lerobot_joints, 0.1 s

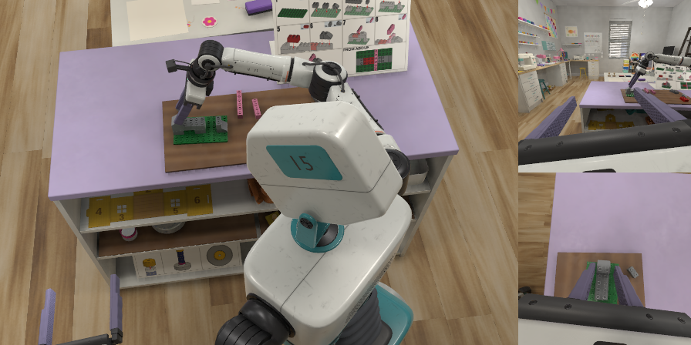R joints 84 33 -76 67 -96 73 -7, 666 -185 895, 33 26 -91, 63 -78 0, 41. L joints -12 36 56 123 -67 77 -29, 395 355 1065, 74 -67 -9, -65 -74 16, 128. Torso joints 293. Base. Camera -164 439 2182, 35 -40 -85, -77 -64 -1
{"right_j1.pos": 83.9, "right_j2.pos": 33.3, "right_j3.pos": -76.2, "right_j4.pos": 66.5, "right_j5.pos": -96.0, "right_j6.pos": 72.8, "right_j7.pos": -7.1, "right_grip.pos": 32, "left_j1.pos": -11.9, "left_j2.pos": 35.9, "left_j3.pos": 56.2, "left_j4.pos": 123.0, "left_j5.pos": -67.4, "left_j6.pos": 76.7, "left_j7.pos": -29.2, "left_grip.pos": 100, "t1.pos": 292.9, "forward.pos": 0.0, "left.pos": 0.0, "turn_left.pos": 0.0}

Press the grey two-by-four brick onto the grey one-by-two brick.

{"right_j1.pos": 84.2, "right_j2.pos": 38.2, "right_j3.pos": -77.0, "right_j4.pos": 75.0, "right_j5.pos": -99.3, "right_j6.pos": 73.1, "right_j7.pos": 5.6, "right_grip.pos": 57, "left_j1.pos": -11.9, "left_j2.pos": 35.9, "left_j3.pos": 56.2, "left_j4.pos": 122.9, "left_j5.pos": -67.4, "left_j6.pos": 76.7, "left_j7.pos": -29.2, "left_grip.pos": 100, "t1.pos": 292.9, "forward.pos": 0.0, "left.pos": 0.0, "turn_left.pos": 0.0}
